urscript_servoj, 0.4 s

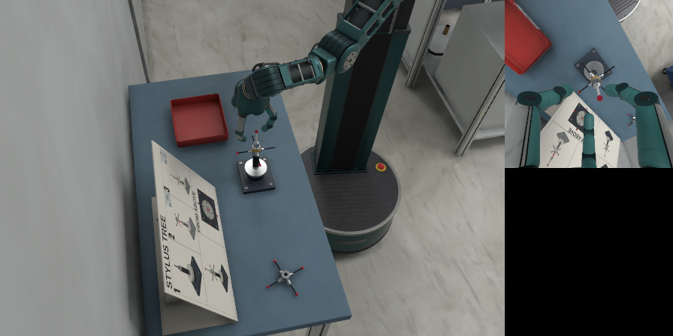R joints 51 50 60 -43 -113 -96, 361 -454 225, 0 0 -100, 88 48 0, 57, tips 0 -37 153, 32 18 152, -32 18 152. Torso joints 811. Base. Camera 1251 -514 1254, -59 4 -81, 6 100 1
servoj([0.8839, 0.8806, 1.0531, -0.7565, -1.9658, -1.6785])
rq_move(156)
set_thumb([0.000, -0.037, 0.153])
set_index([0.032, 0.018, 0.152])
set_middle([-0.032, 0.018, 0.152])
set_torso([0.811])
set_base([0.000, 0.000, 0.0000])

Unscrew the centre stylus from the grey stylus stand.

servoj([0.8739, 0.8801, 1.0593, -0.7592, -1.9712, -1.6830])
rq_move(151)
set_thumb([0.000, -0.039, 0.153])
set_index([0.034, 0.019, 0.152])
set_middle([-0.034, 0.019, 0.152])
set_base([0.000, 0.000, -0.0010])
